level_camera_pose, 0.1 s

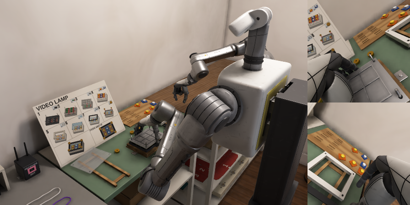R 161 707 1448, 0 100 0, -78 0 63, 22, tips 14 24 134, 17 77 136, 7 47 80, -11 43 72. L -19 787 1176, 2 100 5, 78 1 -63, 104, tips 8 13 132, 25 -115 133, 7 -114 134, -11 -115 131. Base. Camera 830, 0 45 89, 100 -1 0
R540677612500600500422500563022t500500500i500500500m500500500r500500500 L495697544502600505578501437104t500500500i500500500m500500500r500500500 B500500500

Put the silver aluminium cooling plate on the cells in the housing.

Rr501500500 L495699544502600505578501437097t497480503i499513503m500505501r500506502
